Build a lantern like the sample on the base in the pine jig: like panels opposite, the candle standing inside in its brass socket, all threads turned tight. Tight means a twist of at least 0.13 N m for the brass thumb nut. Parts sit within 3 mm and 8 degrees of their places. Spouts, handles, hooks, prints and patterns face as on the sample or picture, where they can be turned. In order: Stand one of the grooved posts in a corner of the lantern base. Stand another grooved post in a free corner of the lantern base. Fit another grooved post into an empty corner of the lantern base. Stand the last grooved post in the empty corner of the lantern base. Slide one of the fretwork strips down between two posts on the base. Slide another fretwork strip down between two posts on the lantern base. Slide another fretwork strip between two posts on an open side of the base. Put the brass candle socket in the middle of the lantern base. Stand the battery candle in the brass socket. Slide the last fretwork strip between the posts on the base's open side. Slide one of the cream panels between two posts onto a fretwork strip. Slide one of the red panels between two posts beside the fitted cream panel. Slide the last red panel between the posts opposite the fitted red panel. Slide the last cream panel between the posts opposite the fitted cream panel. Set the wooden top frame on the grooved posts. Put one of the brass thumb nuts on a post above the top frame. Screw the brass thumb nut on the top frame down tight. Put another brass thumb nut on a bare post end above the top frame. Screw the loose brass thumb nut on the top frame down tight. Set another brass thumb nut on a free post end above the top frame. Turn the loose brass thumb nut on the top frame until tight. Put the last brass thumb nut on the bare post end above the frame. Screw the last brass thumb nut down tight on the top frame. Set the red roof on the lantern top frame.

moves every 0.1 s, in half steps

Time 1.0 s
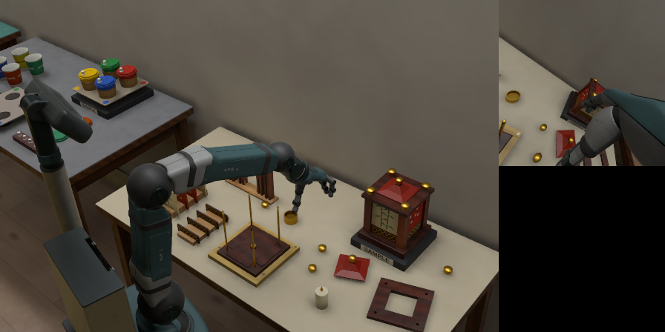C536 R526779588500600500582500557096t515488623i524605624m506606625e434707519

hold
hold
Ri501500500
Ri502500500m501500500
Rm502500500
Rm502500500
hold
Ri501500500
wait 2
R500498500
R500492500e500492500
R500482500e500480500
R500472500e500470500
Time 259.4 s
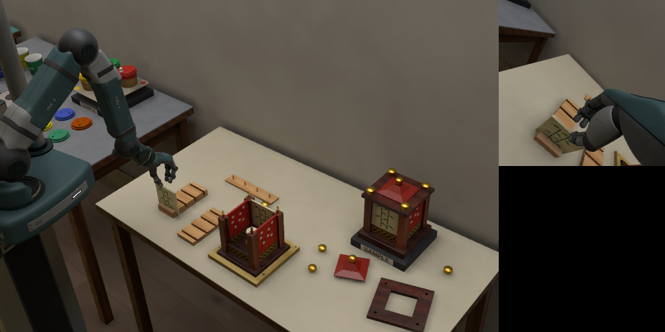C536 R412810659502600499568500574017t515530625i524563625m507563625e381671622

hold
hold
hold
R500514500
R500528500
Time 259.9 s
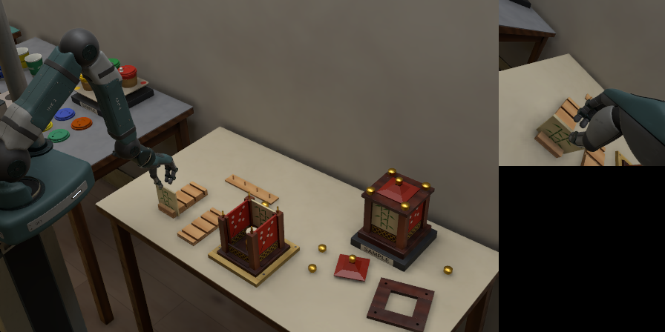C536 R412812659502600499568500574017t515530625i524563625m507563625e381672623

R500542500
R500546500
R498538498
R500522500
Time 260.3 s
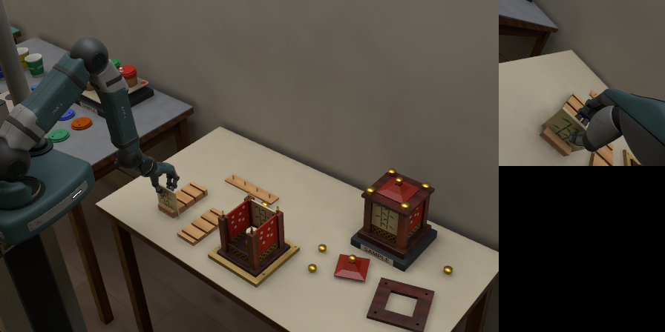C536 R412819659502600499568500574017t515530625i524563625m507563625e385680627

R500510500
hold
hold
Rt500506500i500495500m500496500
hold
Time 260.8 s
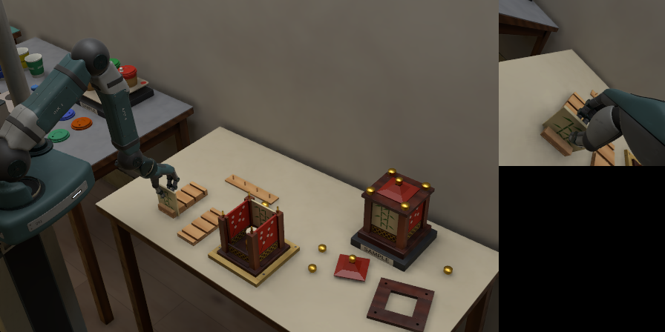C536 R412821659502600499568500574015t515531625i524562625m507562625e385681627

Rt500506500i500495500m500496500
Rt500505500i500495500m500496500
Rt500505500i500495500m500496500
Rt500505500i500495500m500496500
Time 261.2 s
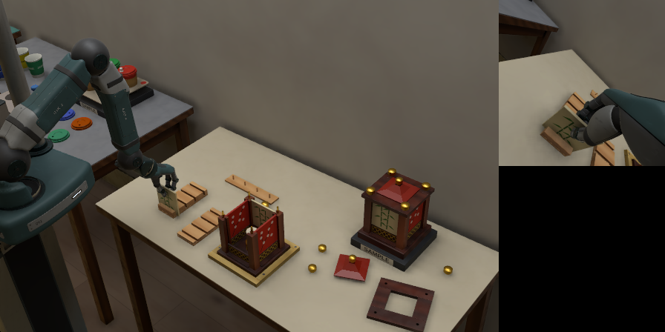C536 R412821659502600499568500574003t515538625i524556626m507557625e385681627

Rt500500499i499500499m500495500
Rt500506498i499498499m500499499
Rt500507498i499498499
hold
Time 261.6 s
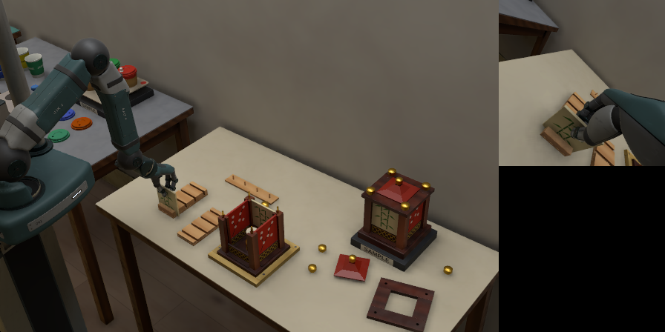C536 R412821659502600499568500574002t515538625i524556626m507556625e385681627

Ri499497499
hold
hold
R500482500
R498460498
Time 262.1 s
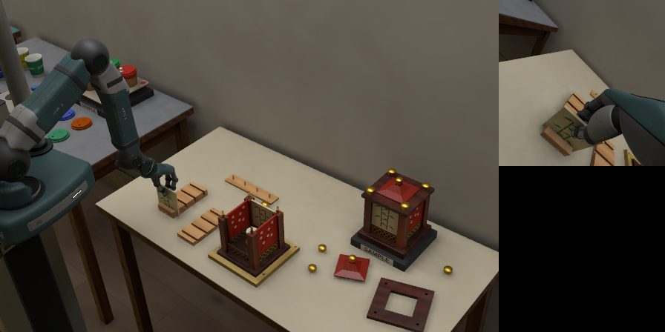C536 R412819659502600499568500574002t515539625i524556626m507557625e385680627

R495434493
R490418488
R475414474
R463424460
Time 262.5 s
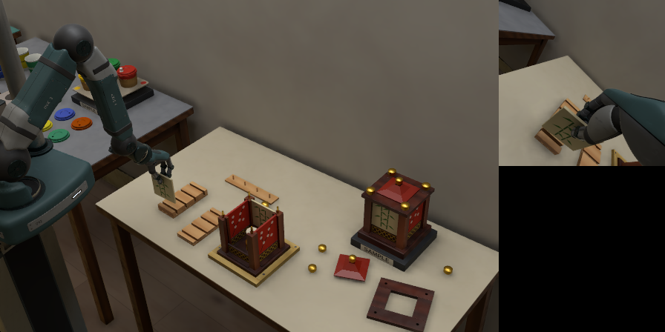C536 R409804656502600499568499574002t515539625i524556626m507557625e377665619

R463446460
R472470470
R486488484
hold
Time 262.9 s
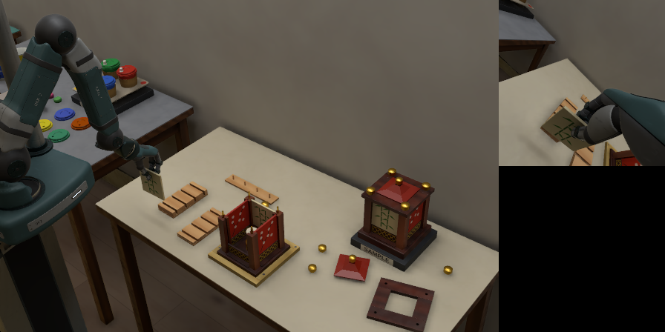C536 R403796650502600499568499574002t515539625i524556626m507557625e372657613

hold
hold
B500500495
B500500482
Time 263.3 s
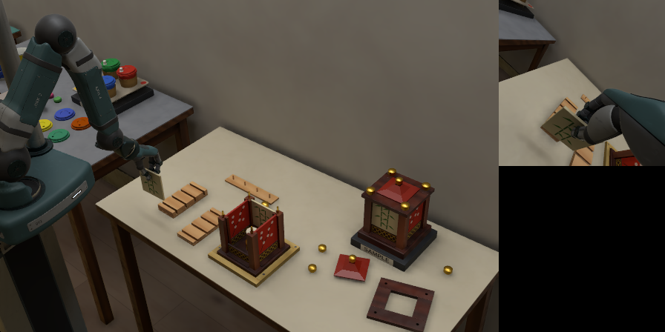C536 R404796650502600499568500573002t515539625i524556626m507557625e372657613

B500500463
Ri500497499m499497499 B500500448
R501500496 B500500441
B500500444
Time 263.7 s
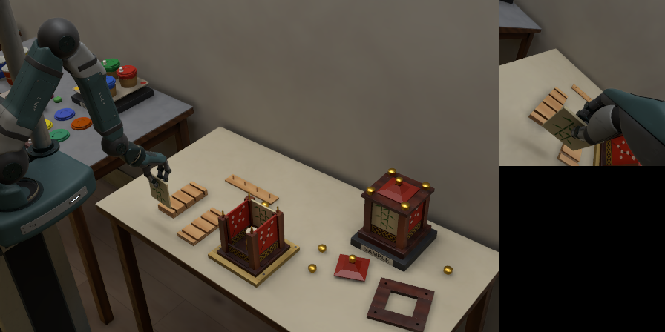C536 R412796638502600498577500564002t515539625i524556626m506557625e375658606

B500500455
R500498500 B500500474
R500498502 B502500491
B509500500
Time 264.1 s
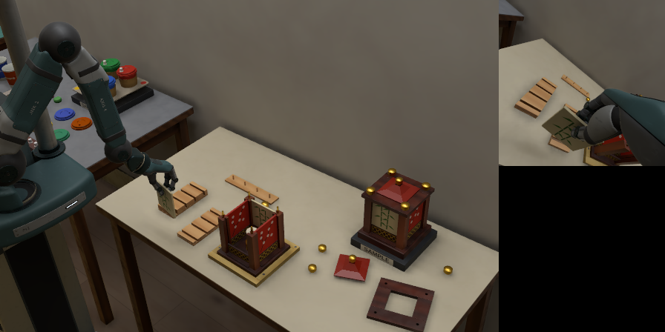C536 R417796629502600498583500556002t515539625i524556626m506557625e377657600

R500500500 B521500502
B534500502
B544500502
B553500502
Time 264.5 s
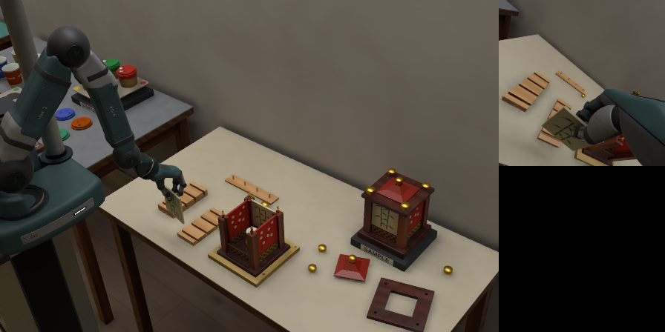C536 R425796620502600498583500556002t515539625i524556626m506557625e386657591

B559500501
B564500501
B567500501
B567500501
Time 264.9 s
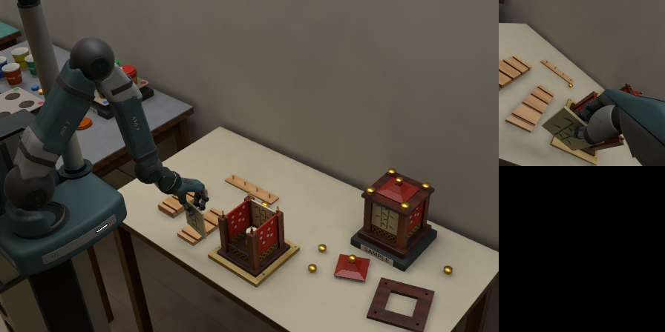C536 R444796601502600498582500557002t515539625i524556626m506557625e405657572

B564500501
B559500500
B553500500
B544500500
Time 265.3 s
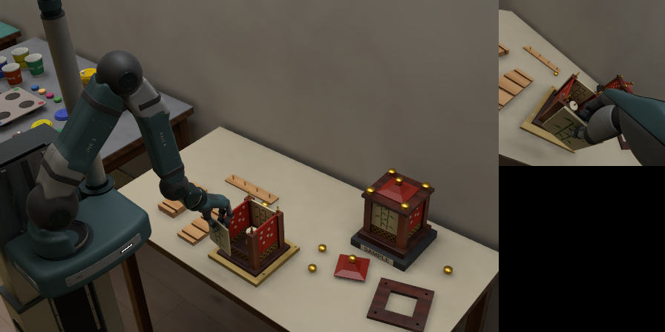C536 R460796585502600498582500557002t515539625i524556626m506557625e422657554

B534500500
B523500500
B511500500
hold
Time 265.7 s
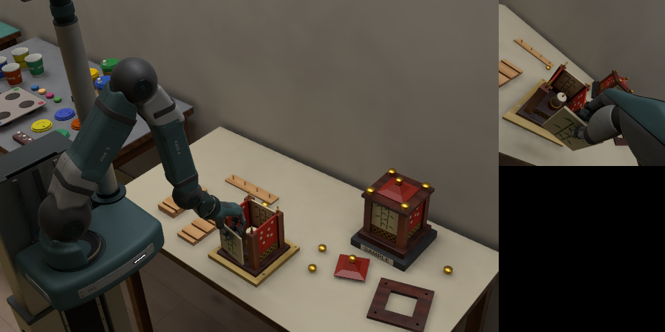C536 R469796575502600498582500557002t515539625i524556626m506557625e430657546

hold
hold
hold
hold
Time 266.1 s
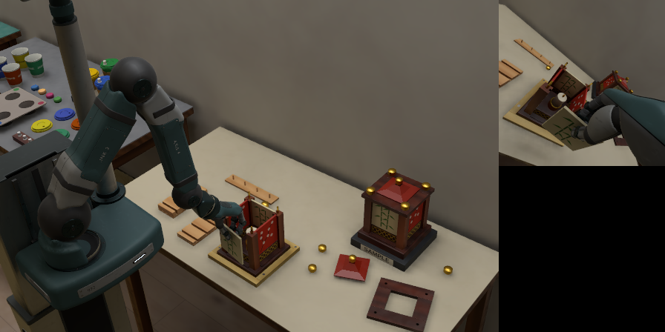C536 R469796576502600498582500557002t515539625i524556626m506557625e430657547

hold
R501478504500500502500
R505456511497498504500
R514444530490492513500
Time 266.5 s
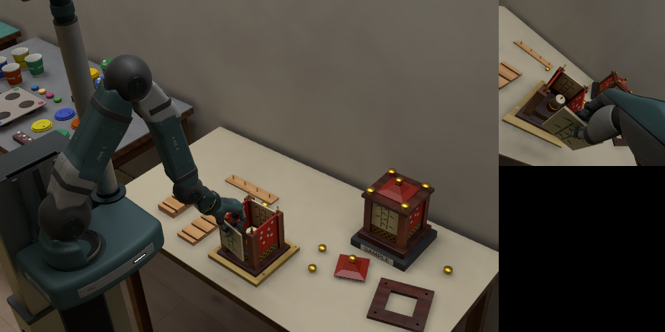C536 R469792577501600497582501557002t515539625i524556626m506557625e426654545

R523442554481488521500
R534440574475484531500
R537440582473484532500
R530454573475486531500
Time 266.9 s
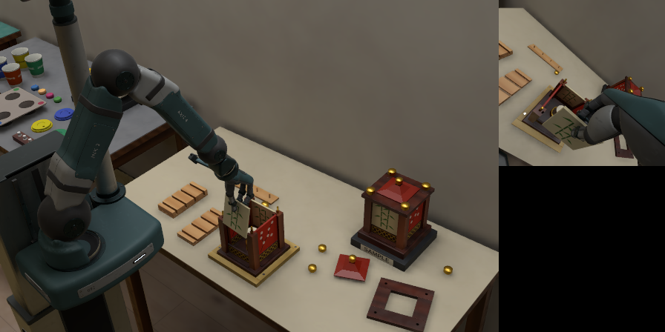C536 R475779590482597481573526563002t515539625i524556626m506557625e422652546

R522472560478488525500
R513506538486492516500
R507534523493496507500t502505498
R501536508498498502500
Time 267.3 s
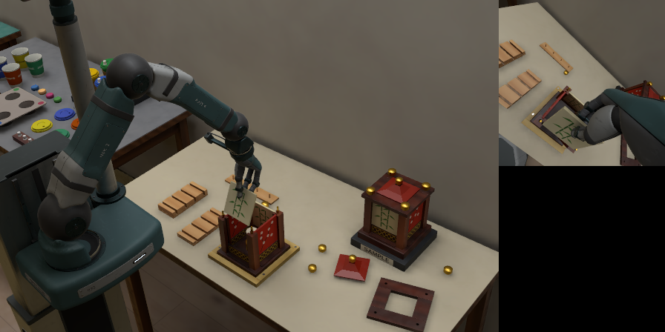C536 R478779598472591469565542564002t515539625i524556626m506557625e427659553

R500522502
R498510500500500500500
hold
hold
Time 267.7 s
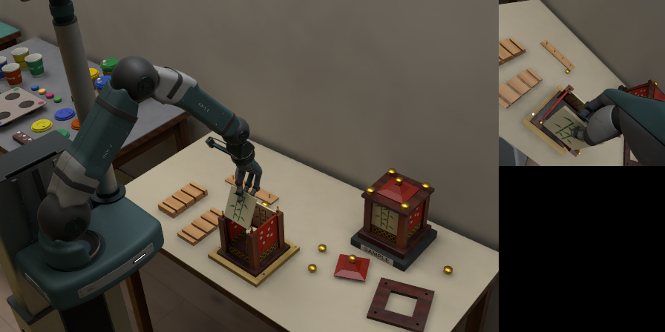C536 R478782599471590468564543564002t516539625i524556626m506556625e429661554

hold
hold
R497500495503498496500
R495500493505498493500
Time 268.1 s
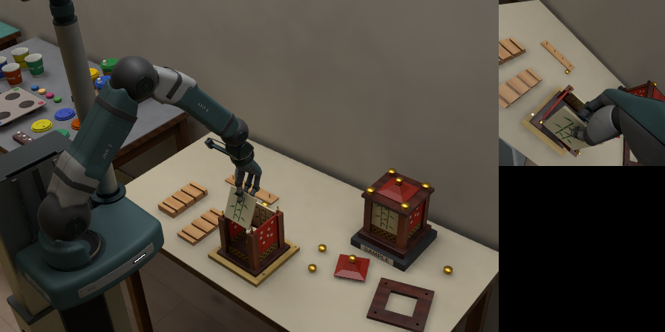C536 R478783598473591469564541565002t516539625i524556626m506556625e428660554

R491500491508496489500
R489500490510496487500
R491500493508496489500
R495500495505498493500t500505499
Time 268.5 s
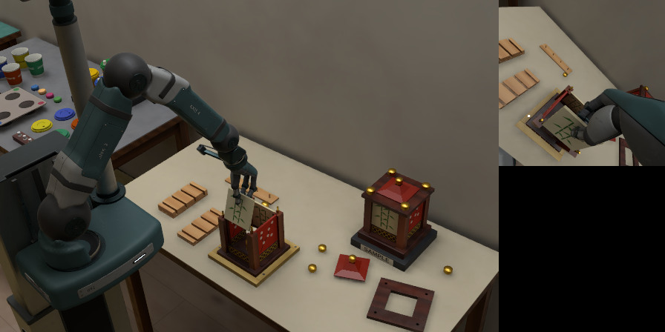C536 R477783597482595474566532569002t516539625i524556626m506556625e426657552

hold
R500502500
R500504500
R498504500
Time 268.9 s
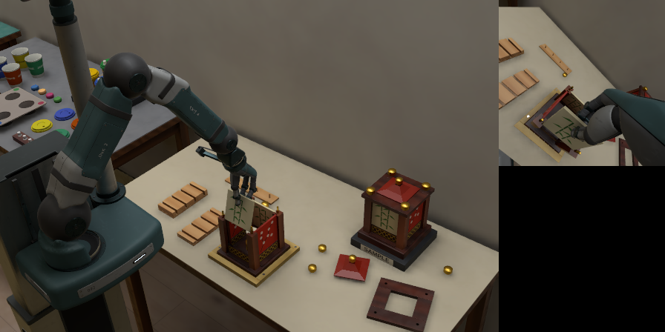C536 R477784597482595474566531569002t515538625i524556626m506556625e425657551

R498502500
R500502502498500502500
R503504505495500505500
R505504505495500507500
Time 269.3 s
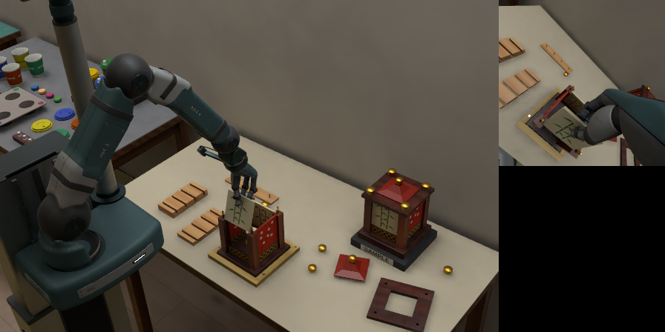C536 R477784597480594472565534568002t515538625i524556626m506556625e426658552

R505504505
R507502505
R504502503500500500500
R500504500
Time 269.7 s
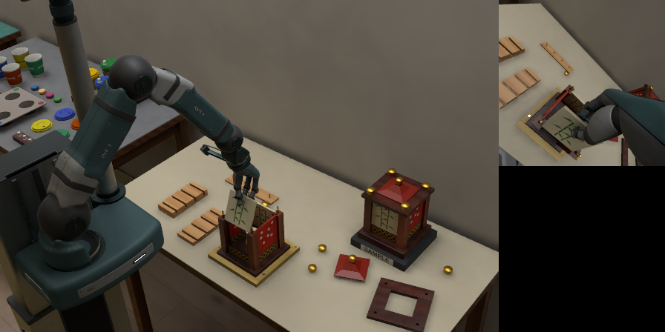C536 R478785598479593472565535568002t515538625i524555626m506556625e428660553

hold
hold
hold
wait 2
R493500491498502502500
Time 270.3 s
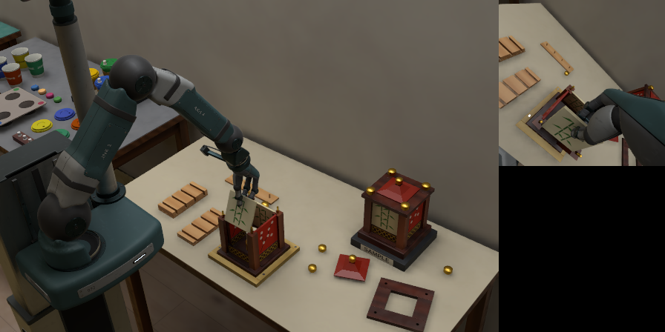C536 R477785598479593472565535568002t515539625i524555626m506556625e428660554

R486500484497504506500
R485502480495504505500
R484506482497502506500
R488512486497502504500
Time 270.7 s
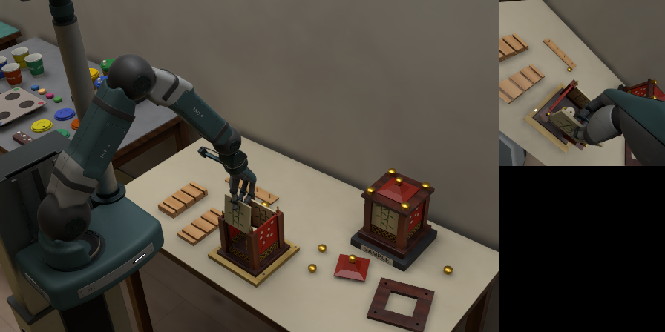C536 R474786594475592470565539565003t515538625i524555625m506556625e427659553

R491518491497502504500
R495530493
R497542495
R498560498
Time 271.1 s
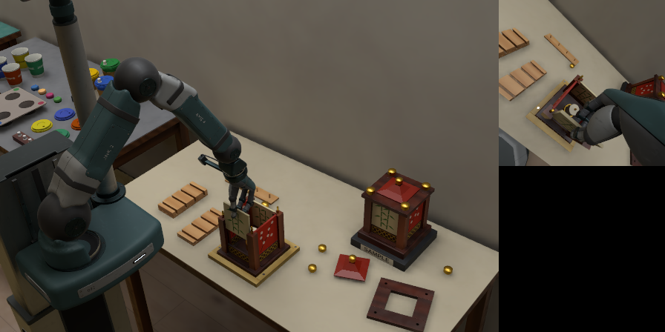C536 R473793593473591469565541564004t515537625i524556626m506556625e430662554

R500574498
R500570498
R500554500
R500534500
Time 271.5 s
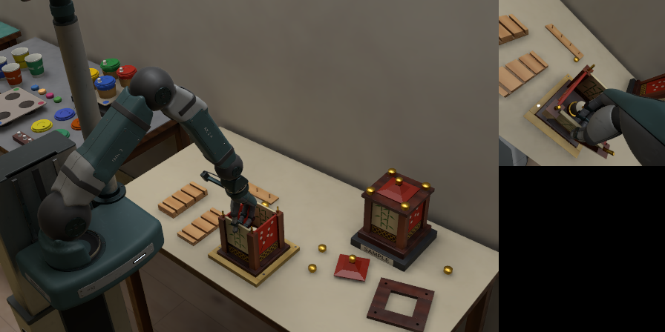C536 R473806593473591469565541564004t515537625i524556626m506556625e436670559

R500520500
hold
R500504498
hold
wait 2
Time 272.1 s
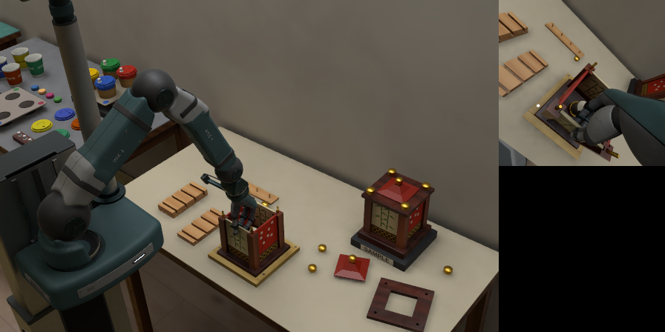C536 R474808593474592470565540565004t515536625i524555625m506556625e437672560

R500500500500500500500
hold
hold
hold
R500500500500500500500
